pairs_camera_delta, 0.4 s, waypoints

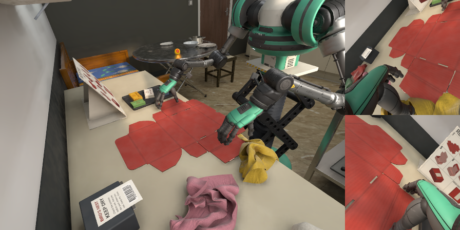R -24 -64 999, 6 84 53, -85 33 -41, 96, tips 15 -13 123, 21 106 124, 4 106 126, -13 107 122, -28 104 102. L 227 71 623, 17 82 55, 98 -18 -4, 83, tips 15 -1 125, 21 -93 126, 4 -104 125, -12 -95 122, -28 -95 107. Base. Camera 1298, -8 -84 -54

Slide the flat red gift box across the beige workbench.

R: position x=+1 y=+1 z=+1 rotation rx=-0.3 ry=-0.4 rz=+0.2 thumb thumb_x=+0 thumb_y=+1 thumb_z=+0 index index_x=+0 index_y=+0 index_z=+0 middle middle_x=+0 middle_y=+1 middle_z=-1 ring ring_x=+0 ring_y=+0 ring_z=+0 | L: position x=+48 y=+0 z=-26 rotation rx=+2.5 ry=+19.3 rz=+16.4 grip=-3 thumb thumb_x=+0 thumb_y=+0 thumb_z=+0 middle middle_x=+0 middle_y=+7 middle_z=+0 ring ring_x=+0 ring_y=+1 ring_z=+0 little little_x=+0 little_y=+0 little_z=+0 | base forward=+0 left=+0 turn_left=+0.0
